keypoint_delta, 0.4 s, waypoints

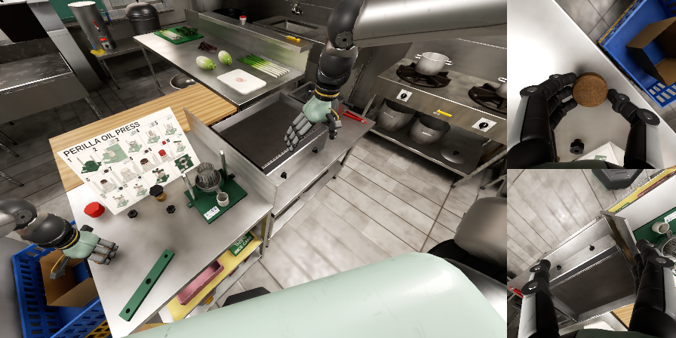R 184 392 441, 0 100 0, -97 0 -24, 126, tips 0 -75 145, 23 74 147, 0 74 147, -23 74 147. L -543 701 178, 0 100 -1, -99 0 13, 51, tips 0 33 144, 23 -31 146, 0 -36 147, -23 -29 146. Base. Camera 724, 0 78 63, 100 0 0

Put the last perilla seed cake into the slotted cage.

R500500500500500500500500500 L500475501518500497483500501t500492499i500503500m500510499r500502500 B500500500
